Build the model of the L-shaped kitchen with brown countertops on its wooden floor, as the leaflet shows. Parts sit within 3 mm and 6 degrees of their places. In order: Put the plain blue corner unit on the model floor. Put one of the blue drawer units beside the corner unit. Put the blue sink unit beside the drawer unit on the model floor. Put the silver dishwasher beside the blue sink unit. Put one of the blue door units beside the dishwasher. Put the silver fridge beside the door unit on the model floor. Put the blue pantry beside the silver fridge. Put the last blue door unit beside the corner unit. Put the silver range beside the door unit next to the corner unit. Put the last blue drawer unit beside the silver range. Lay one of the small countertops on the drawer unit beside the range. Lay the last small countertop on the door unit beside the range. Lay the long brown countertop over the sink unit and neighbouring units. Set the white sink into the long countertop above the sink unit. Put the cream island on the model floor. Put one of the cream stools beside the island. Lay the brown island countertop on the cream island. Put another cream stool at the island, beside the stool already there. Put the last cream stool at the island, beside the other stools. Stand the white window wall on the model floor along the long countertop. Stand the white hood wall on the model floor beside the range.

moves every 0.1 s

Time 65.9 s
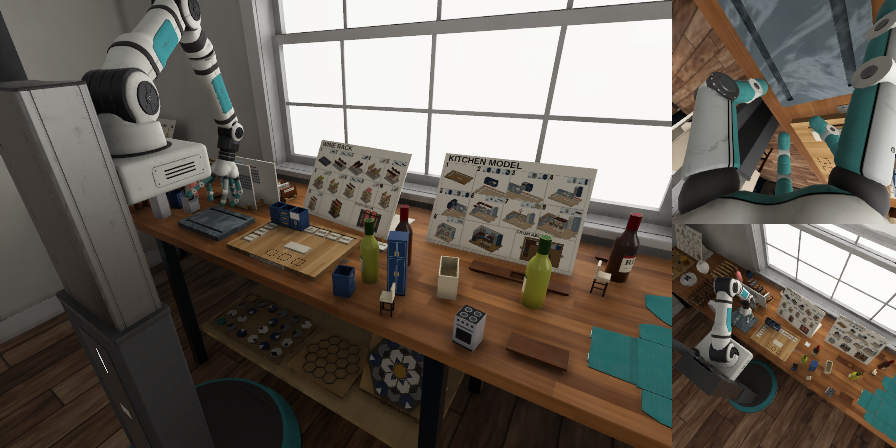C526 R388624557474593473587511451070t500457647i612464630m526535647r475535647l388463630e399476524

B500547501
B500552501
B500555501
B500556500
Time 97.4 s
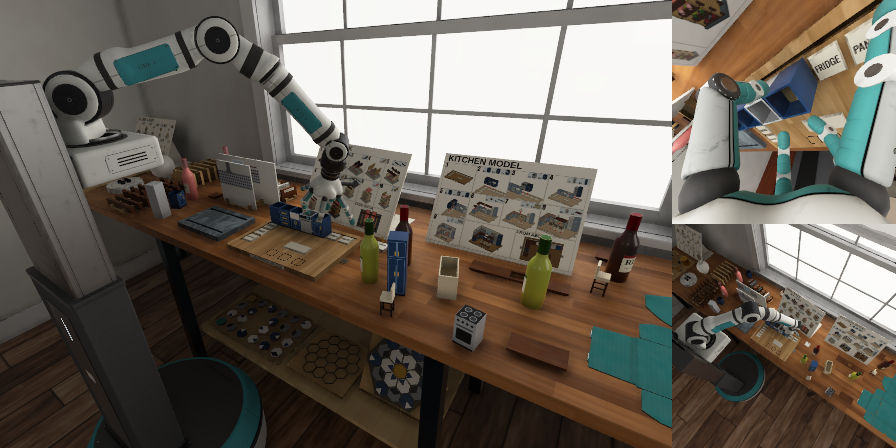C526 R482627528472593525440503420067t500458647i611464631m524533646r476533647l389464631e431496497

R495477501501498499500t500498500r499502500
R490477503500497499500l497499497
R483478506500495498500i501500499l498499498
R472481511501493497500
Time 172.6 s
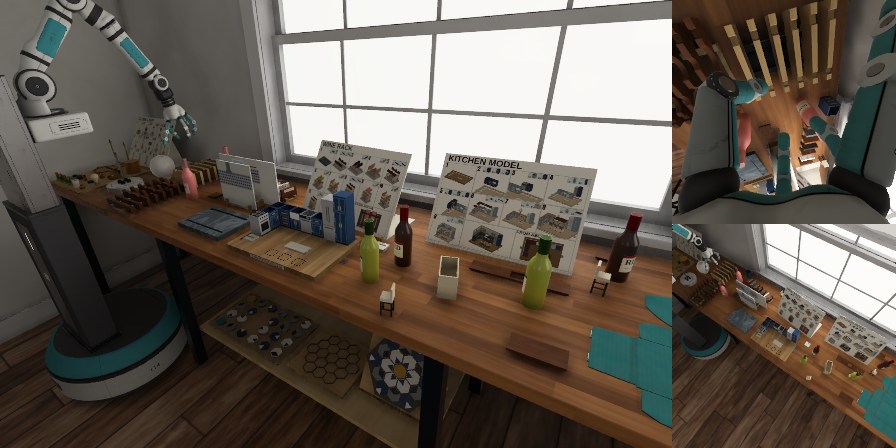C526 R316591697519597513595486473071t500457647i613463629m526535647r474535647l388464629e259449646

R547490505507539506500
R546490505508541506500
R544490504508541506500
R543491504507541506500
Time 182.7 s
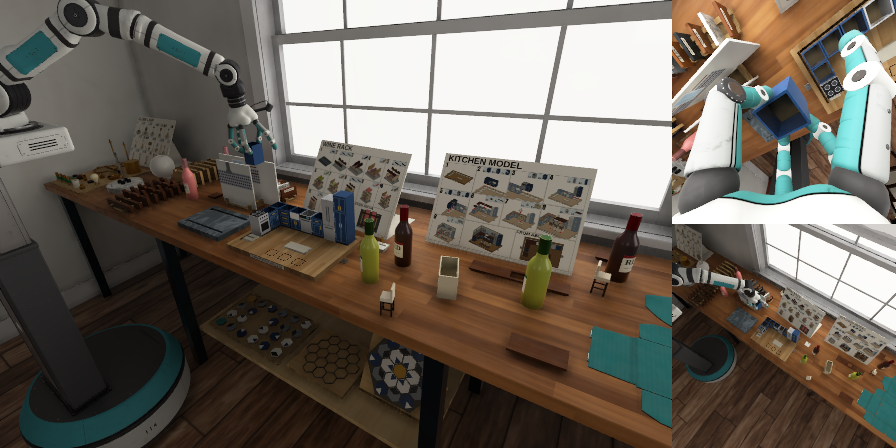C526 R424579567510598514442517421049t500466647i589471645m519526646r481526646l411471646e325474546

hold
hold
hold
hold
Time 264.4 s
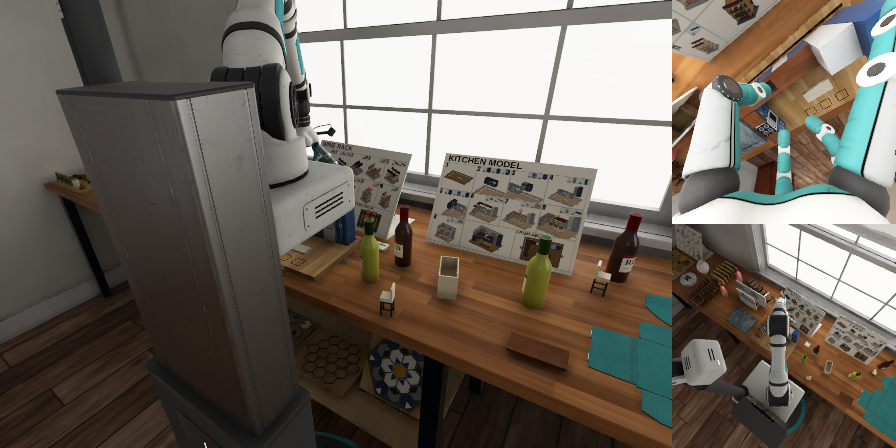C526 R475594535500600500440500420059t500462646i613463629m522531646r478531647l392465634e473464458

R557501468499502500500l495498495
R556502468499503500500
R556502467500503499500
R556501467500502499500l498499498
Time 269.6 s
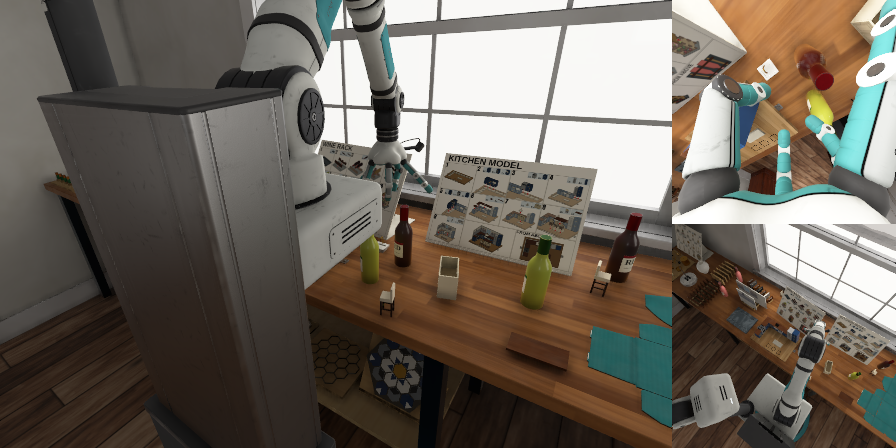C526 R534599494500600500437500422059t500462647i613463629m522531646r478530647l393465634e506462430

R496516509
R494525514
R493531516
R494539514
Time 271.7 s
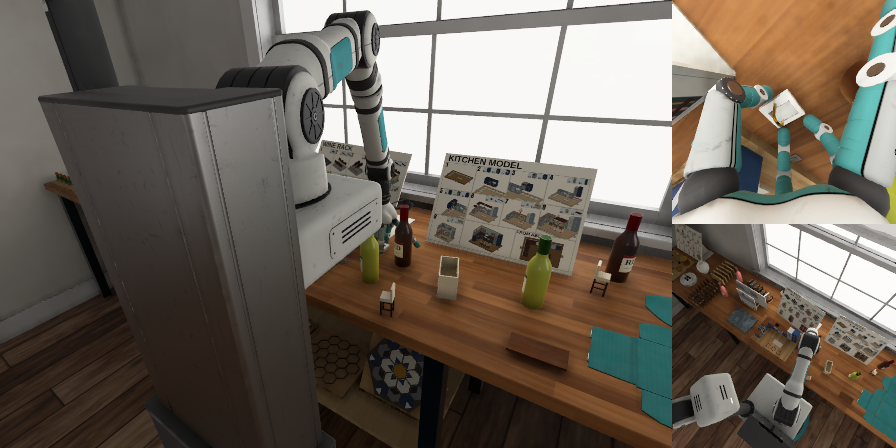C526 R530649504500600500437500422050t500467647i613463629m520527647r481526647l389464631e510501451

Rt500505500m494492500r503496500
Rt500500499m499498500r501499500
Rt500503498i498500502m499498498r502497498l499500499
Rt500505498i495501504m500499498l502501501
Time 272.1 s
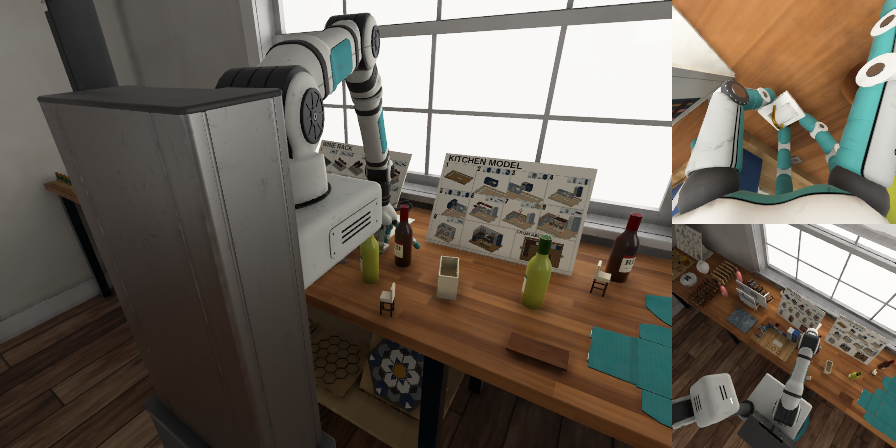C526 R530650504500600500437500422042t500470646i613463629m517523647r483523647l389464631e510502451

Ri495502505m500498499r501497499l503501502
R500498498i495502504l502501502
R500491498i495502504
R501482499i497501502m499497499l499499499
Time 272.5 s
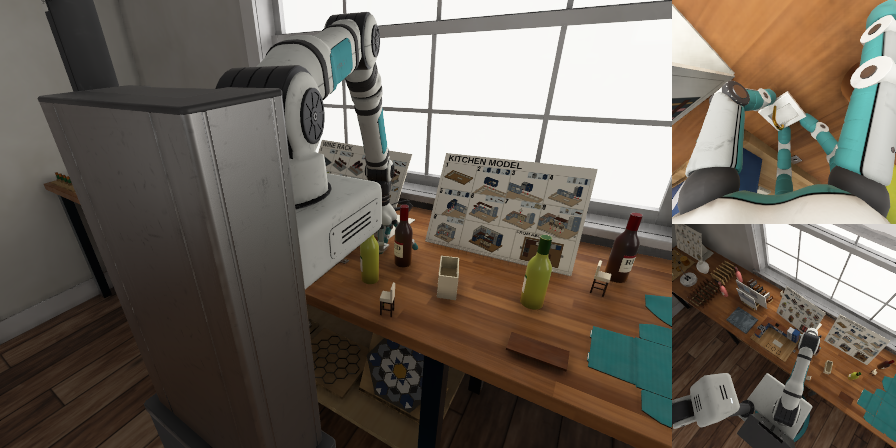C526 R530648504500600500437500422042t500471646i606466635m517524647r484524647l394466635e510501450

R501472499i496501503r501496499
R500464499
R500455499
R500448499
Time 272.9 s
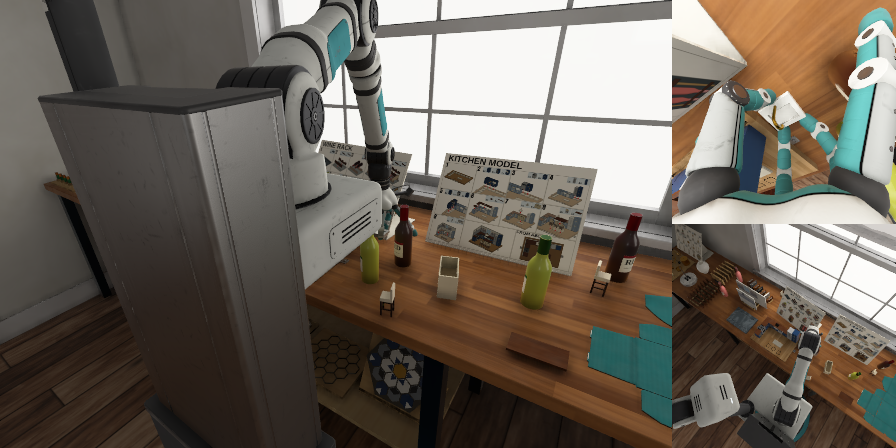C526 R530634504500600500437500422042t500471646i603467638m517524646r484523647l394465635e509489447

R500442499
R500439499
R500437499
R498439500
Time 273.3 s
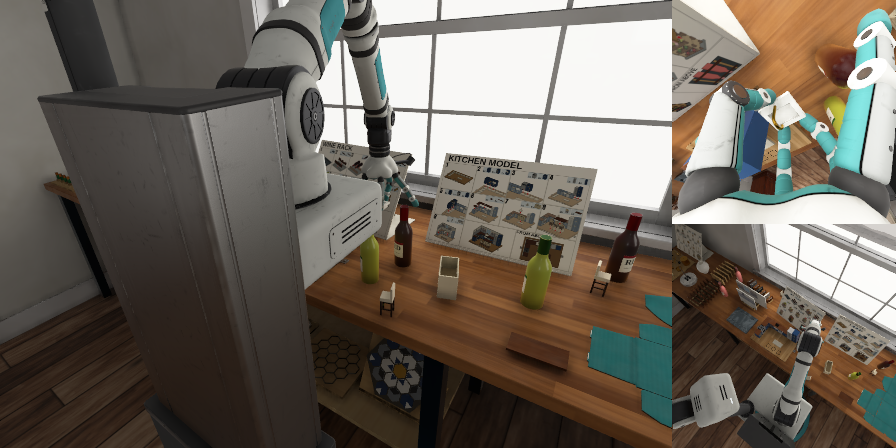C526 R530608504500600501437501422042t500471646i602467638m517524646r484523647l394465635e506471438

R487448506
R473461514
R459481523500499500500
R451498527
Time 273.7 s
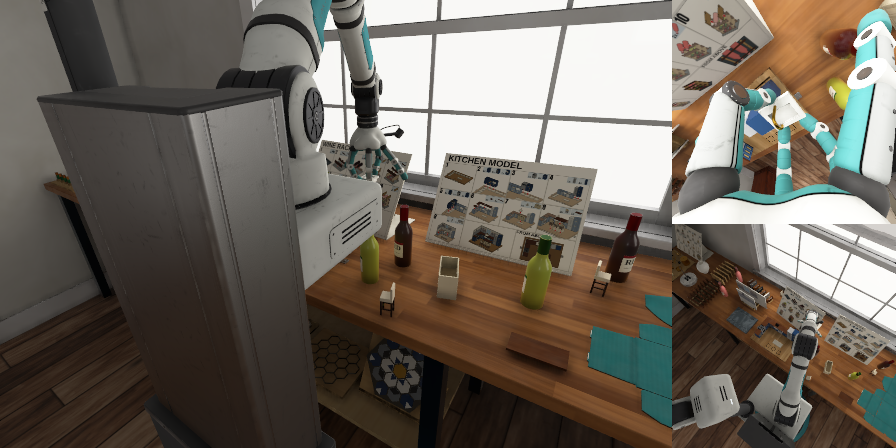C526 R520592510500600501438501422042t500471646i602467638m517524646r484523647l394465635e498463434

R448507529500499500500
R448508529500499500500
R447509528500498500500
R447509528i499500500m500497499r500496499l500501500
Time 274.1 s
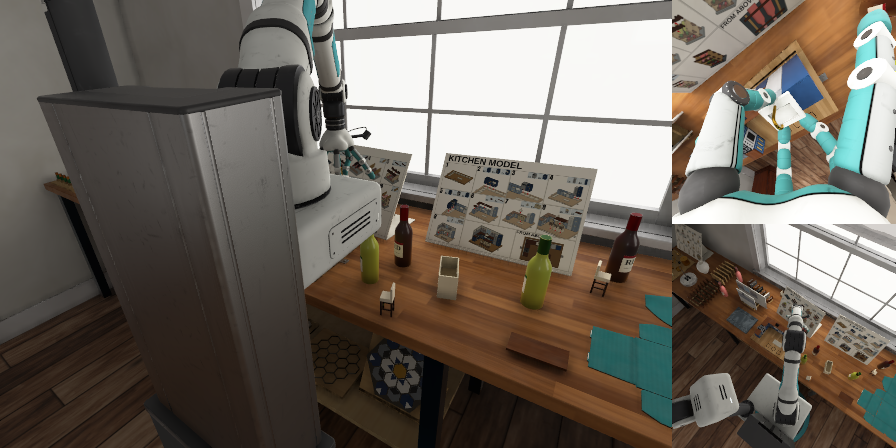C526 R497596523501600500439500421042t500471646i602467638m517524646r484523647l394465635e488471442

R447509528501499500500
R448508528501499500500l501501501
R450510527l502501502
R454513525501499500500
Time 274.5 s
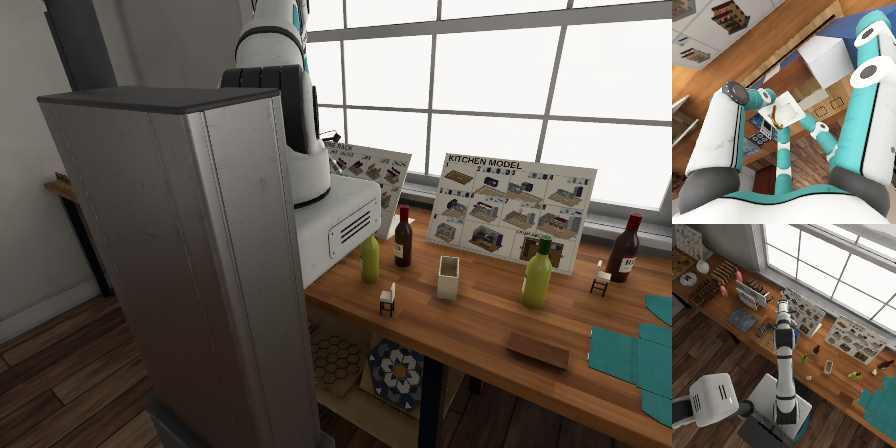C526 R475600536502600500440501420042t500471646i601467638m517524646r483523647l394466636e477483450

R464520520l500499500
R475526513501499501500
R486531506
R494531502
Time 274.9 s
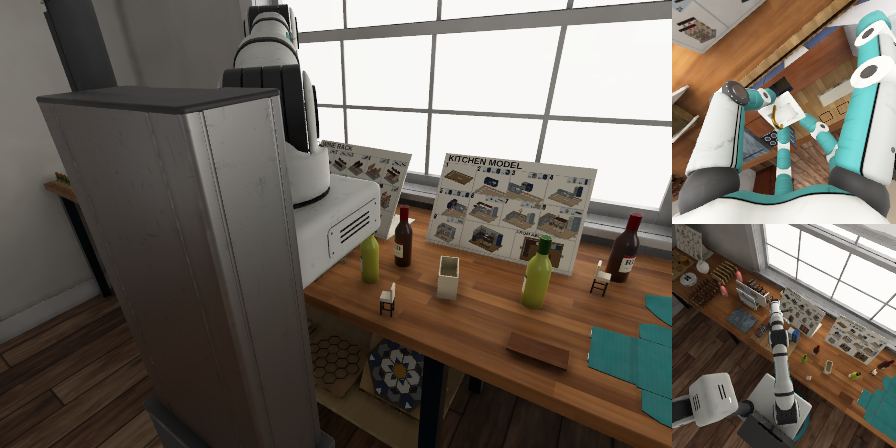C526 R463611543501600500441501419042t500471646i601467638m517524646r483523647l395465636e471497455

R499529500
R500524499
R500514499
R500505499
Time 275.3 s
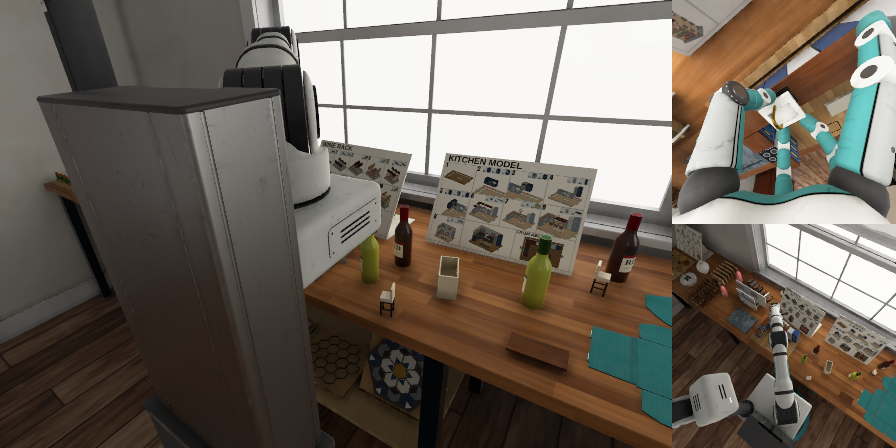C526 R462622544501600500441501419042t500471646i601467638m517524646r483523647l395465636e471505457

hold
hold
hold
R501499498
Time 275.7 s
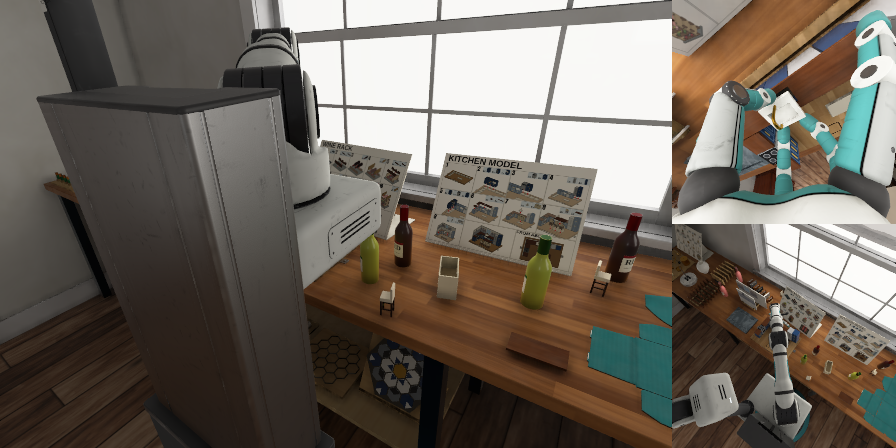C526 R462622543501600501441501419042t500471646i601467638m517524646r483523647l395465636e471505457

R501502498500499500500
R500504498500498500500
R500505498500498501500
R500504499
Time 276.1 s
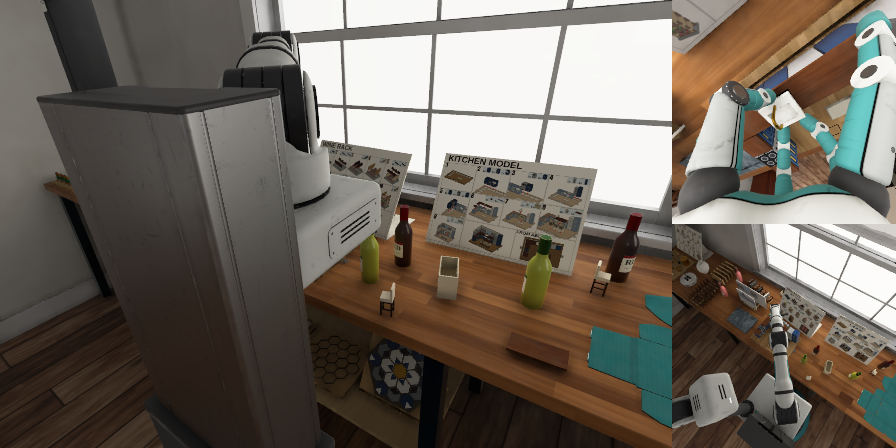C526 R462625543500600500443501418042t500471646i601467638m517524646r483523647l395465636e471507457

R501504499
R500504498
R500504498
R500504498
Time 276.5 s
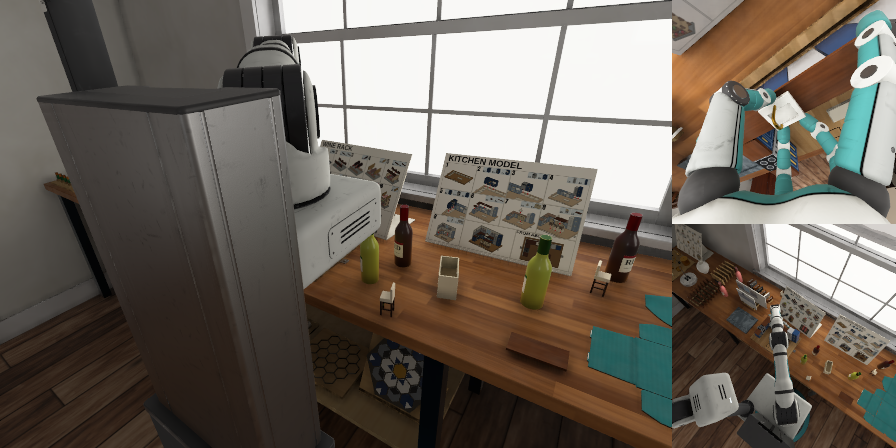C526 R462627543500600500443500418042t500471646i601467638m517524646r483523647l395465636e471508457

R500504499
R500502499
hold
R501499499
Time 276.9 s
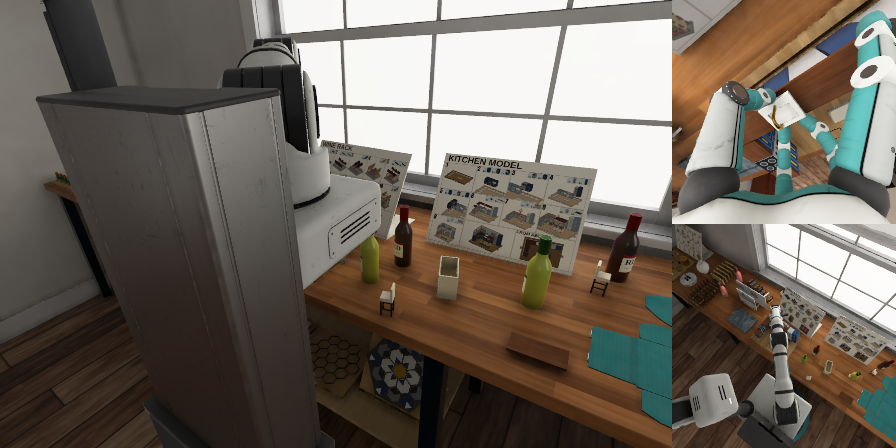C526 R462628543500600500443500418041t500471647i601467638m517523646r484523647l395465636e471510457

hold
hold
R500499498
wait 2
R500499498501500499500
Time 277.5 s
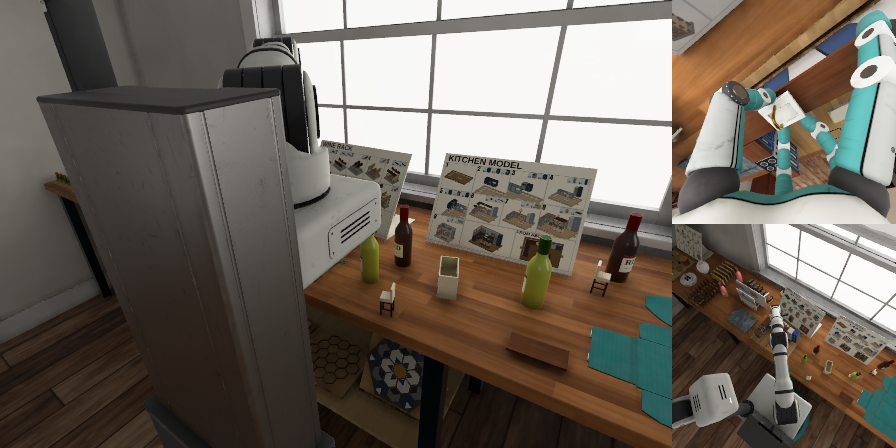C526 R462627543500600501443501418042t500471647i601467638m517523646r483523647l395465636e471509457

R500500497501500498500
R500501497
hold
hold
R500502498
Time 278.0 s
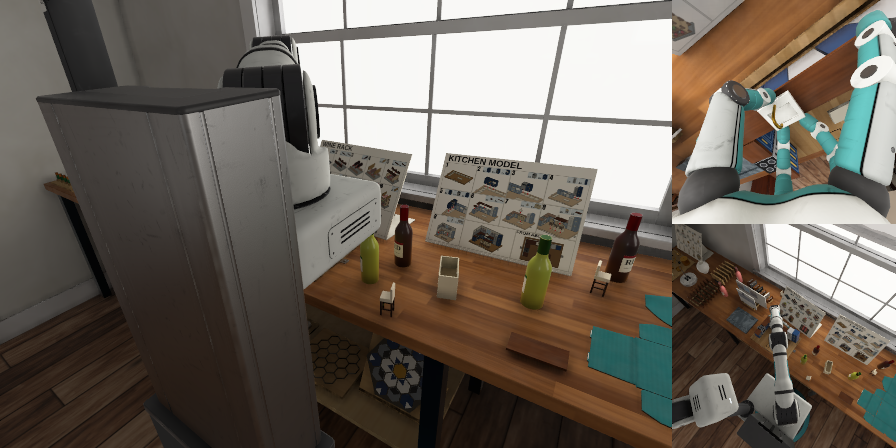C526 R462628543501600501443502418041t500470647i601467638m517523646r483522646l395465636e470509457

R500503498500501499500
R500504497
hold
Rm500499500r499499500l499500499
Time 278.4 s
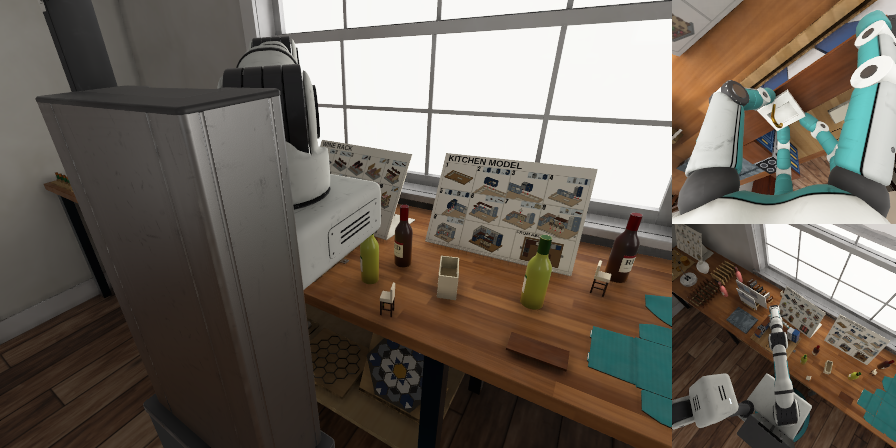C526 R462628543502600501443502418041t500470647i601467638m518522646r484521646l395465636e470509457

R501504498
hold
R500499499500500500500
R501499498
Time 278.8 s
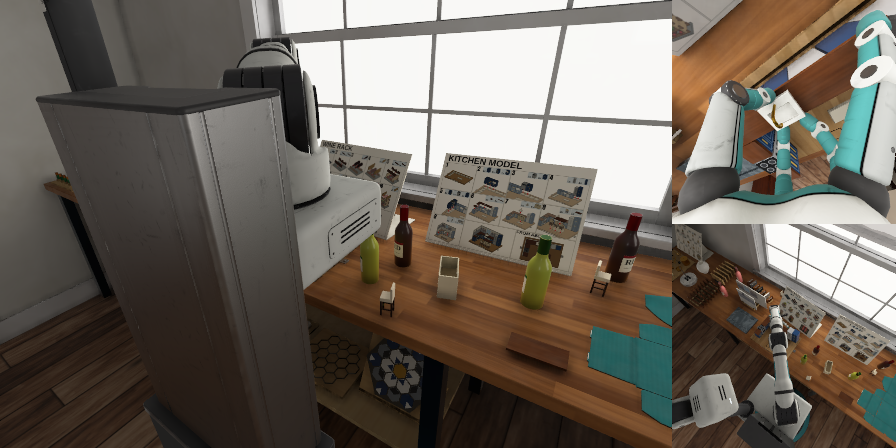C526 R462628543502600501443501418042t500470647i601467638m518523646r483522646l397466637e470510457

hold
R501499498
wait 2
Rt500504499
R501500498t500502499m500499500r500499500l499500499
Rt500499500m500501500r500501500l499500500
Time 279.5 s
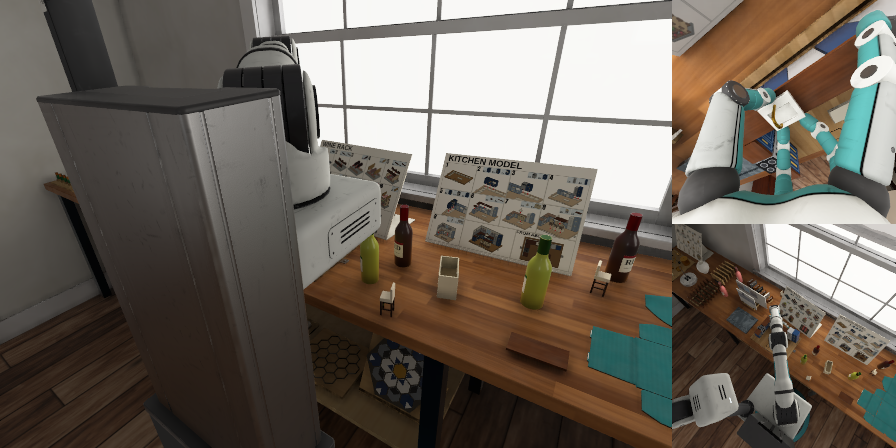C526 R462628543502600501443502418042t500470647i601467638m517523646r483522646l398467638e470509457

Rm501501500
Rt500499500r499501500
Rm502502500r499502500l500499500
Rt500498499m503503500r498503500l502500501
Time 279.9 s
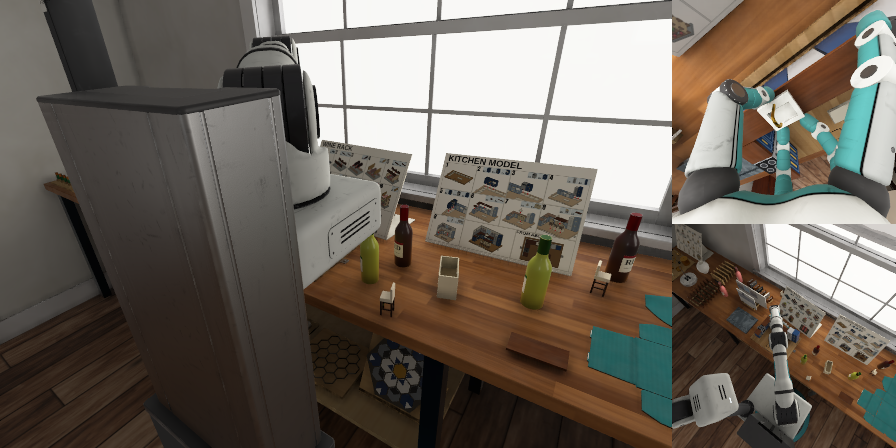C526 R462628543502600501443502418045t500468647i601467638m518524646r482523645l397466637e470509457

Rt500497500m504504501r497505501l501500501
Rm504504501
Rt500499500m501502500r497505501l499500499
R500498499t500499500r497505501
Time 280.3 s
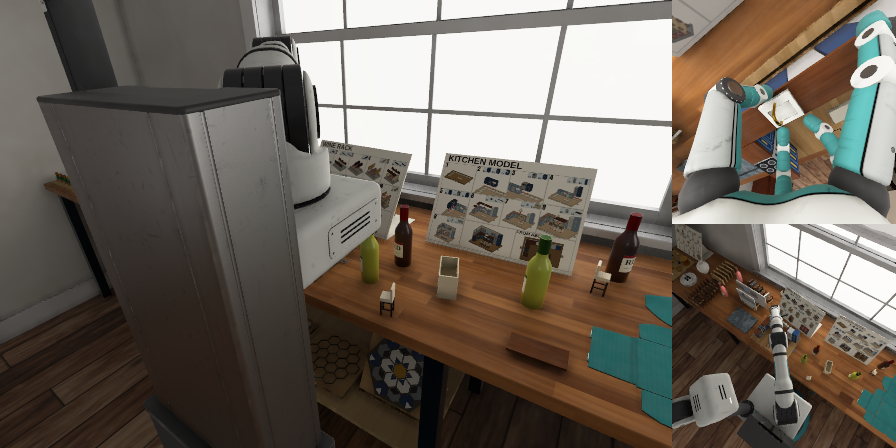C526 R462628543502600501443502418052t500465647i601467638m521528646r480526646l399466639e470509457

R500492499t500498500i505498497m500501500r496507502l495499496
R500484499i508498495r499503501l492498493
R500478498i508498494m501502501l492498494
R500476498500499500500t500499500i505499495l495499496
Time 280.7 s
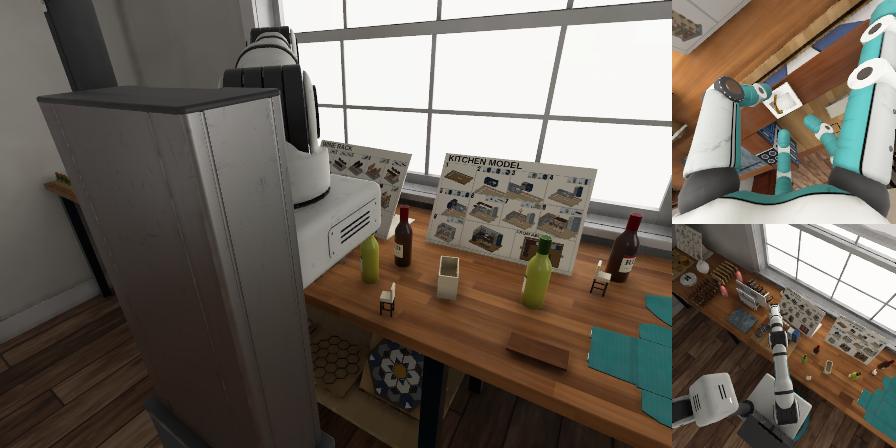C526 R462621543502600501443502418057t500463647i609465632m521529647r478530647l395466636e470505456

R501474499t500498500i503499497m502503500r499501500l491497492
R501474499500500500500i502499498l495498496
R501482498l496498496
R500491498i504499496
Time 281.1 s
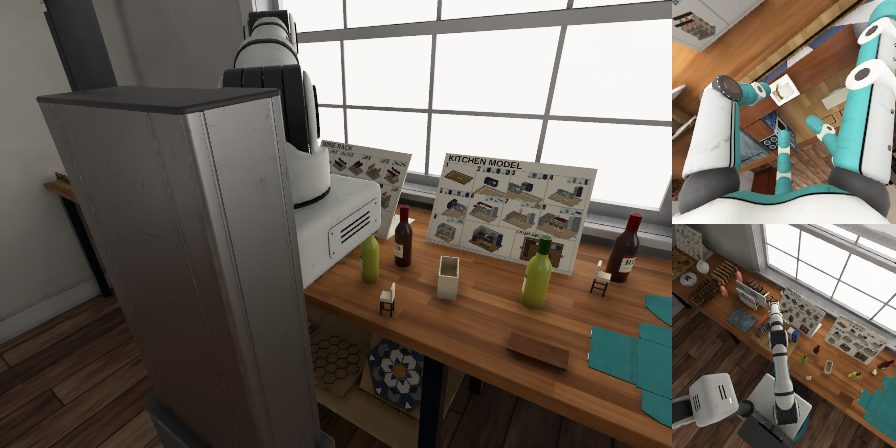C526 R462613543502600501443502418061t500462647i609465633m523531646r477531647l390464631e471498455

Rl497499497
hold
Ri502499498
Rl498500498
R500498498t500499500r499501500
R500492499t500495500i504499496m502503500r497504500
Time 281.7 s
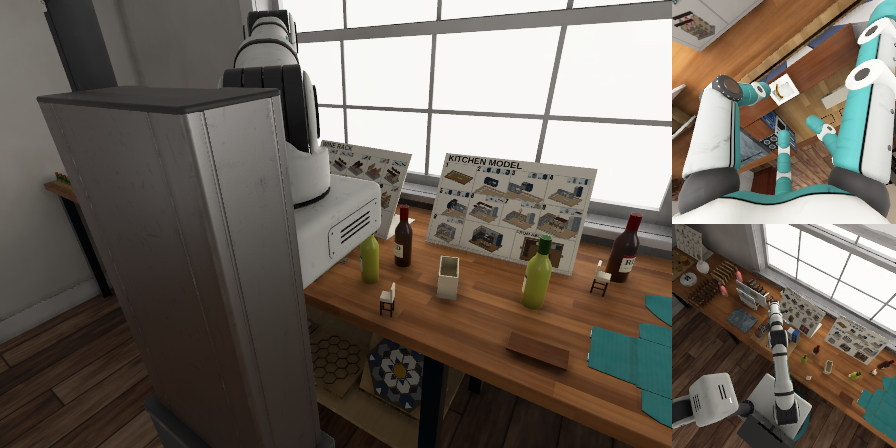C526 R462613543502600501443502418062t500461647i609465633m523531646r477531647l389464631e471497455

R500484499l497499497
R501479498m502503500
R501477497i502499498
R505470495500502500500
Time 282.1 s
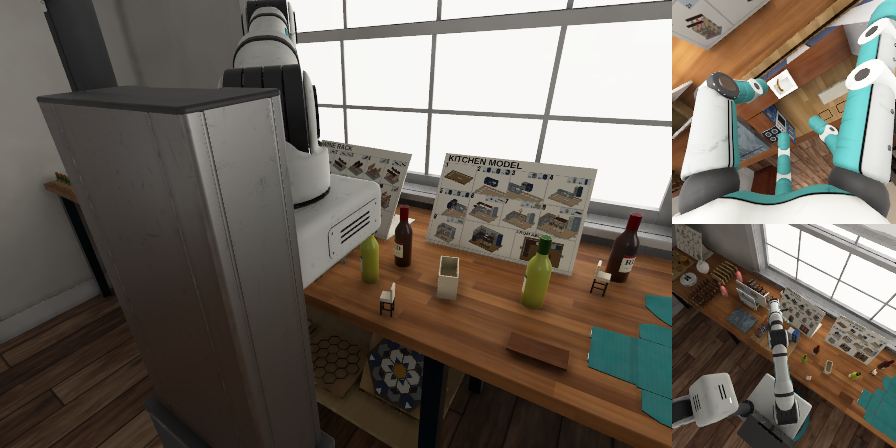C526 R462605543502600501443502418070t500457647i609465633m525535647r475535647l388464630e471492453

R510466490500504500500
R523470480500507500500i504499496
R535480468500510500500
R544490462500512500500
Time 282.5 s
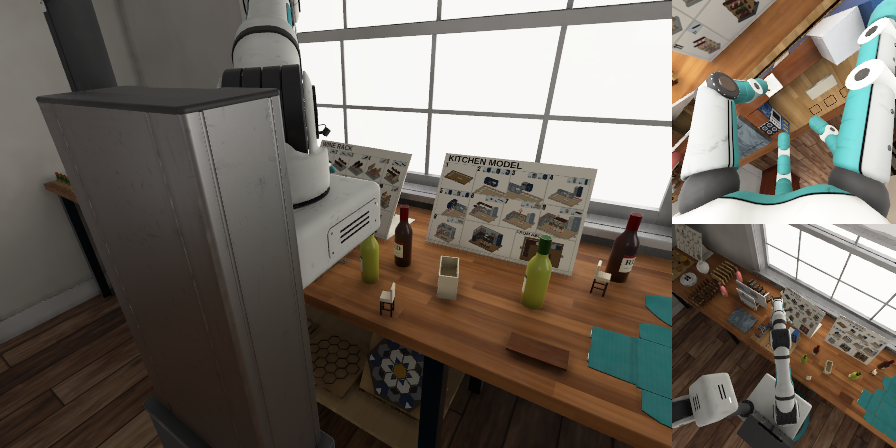C526 R471594535502600501435502424071t500457647i609465633m525535647r474535647l388464630e475477447

R547497459500513501500
R548501458500515501500
R548501459499516500500
R547500459499517500500
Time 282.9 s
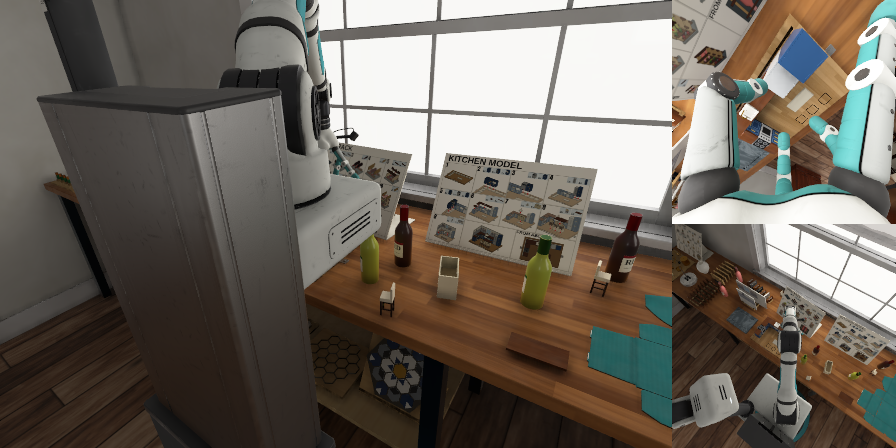C526 R491594518501600501420502440071t500457647i609465633m525535647r474535647l388464630e485465439

R547500459500517500500
R548501458500517500500
R548501458499518500500
R548501458499518500500
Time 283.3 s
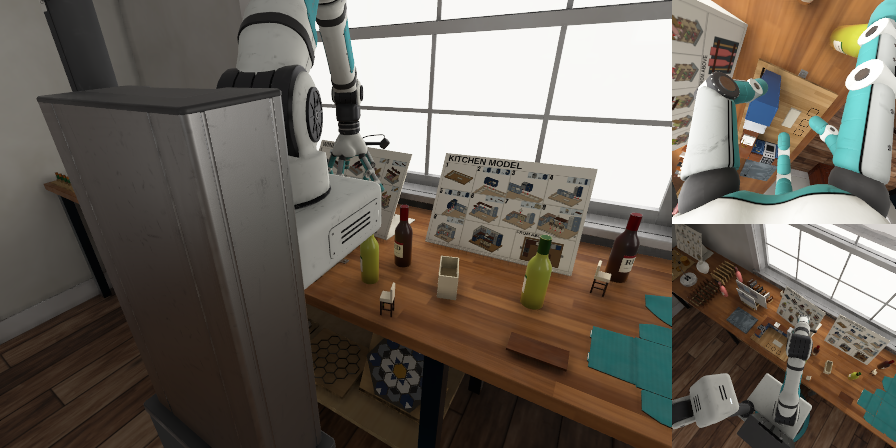C526 R512594500501600501407501463071t500457647i609465633m525535647r474535647l388464630e495458431

R547500459500518500500
R547500459500518500500
R547501458499518500500
R548501459499517500500
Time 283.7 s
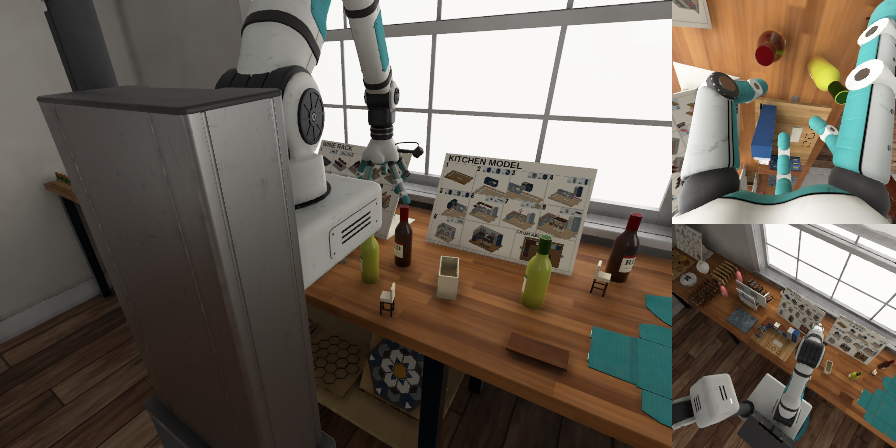C526 R532595483500600501401500489071t500457647i609465633m525535647r474535647l388464630e504454422

R548501459499517500500
R548500459500516499500
R548501459500515499500
R547503458499514500500
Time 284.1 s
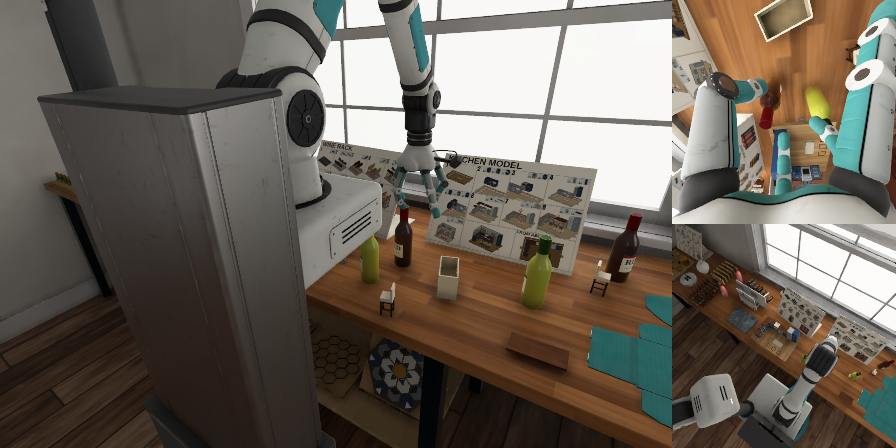C526 R552596465500600501401500513071t500457647i609465633m525535647r474535647l388464630e514453415

R546508459499513500500
R537523468500511499500
R526539477500508499500
R513547488499504499500
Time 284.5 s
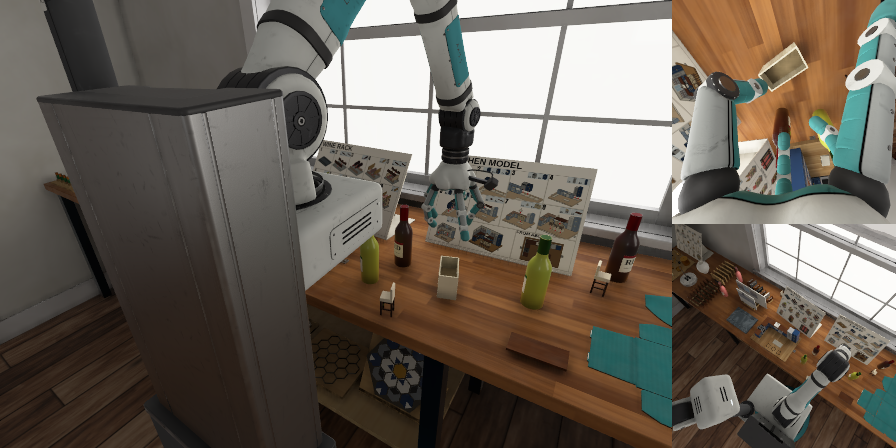C526 R568606451500600501404499530071t500457647i609465633m525535647r474535647l388464630e526459412

R504545496
R499537499
R499527499
R499515499
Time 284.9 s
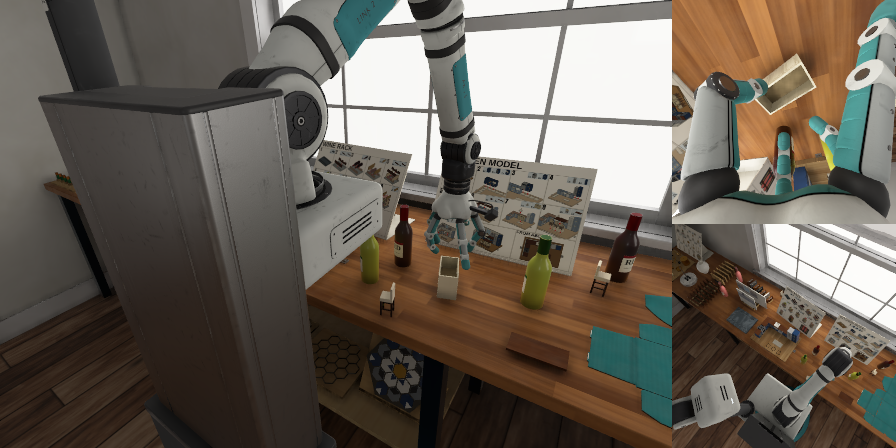C526 R570622450500600500405500530071t500457647i609465633m525535647r474535647l388464630e533470418

R500506499
R500501500
hold
hold
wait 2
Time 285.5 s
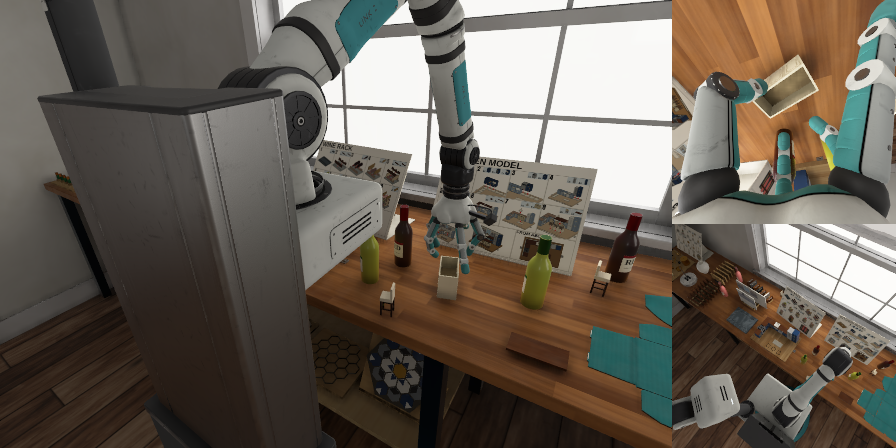C526 R570624451500600500405501530071t500457647i609465633m525535647r474535647l388464630e534471419

hold
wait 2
R498510499501501501500
R497520499
R498525498500501500500
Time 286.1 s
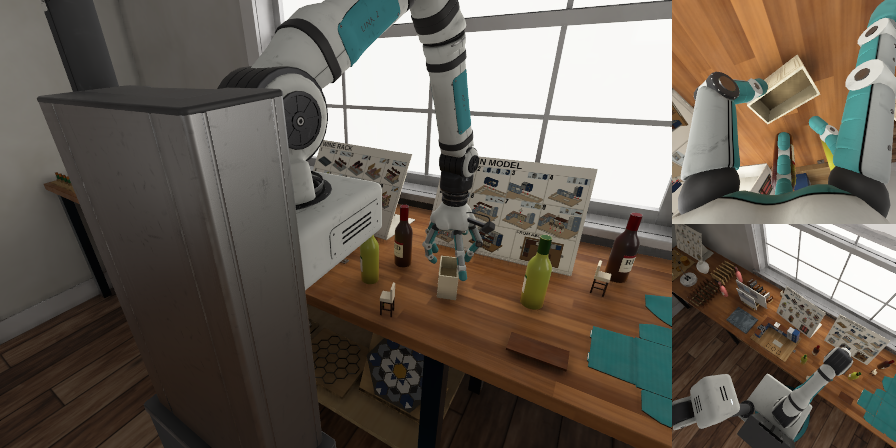C526 R569630451499600500405499531071t500457647i609465633m525535647r474535647l388464630e536474420

R499524499t500503500m499499500r501498500l499500499
R499520499500500500500t500506500m497496500r503495500
R499514499t500509500m495493500r505493500
R500506499t500510500m494491500r507491500
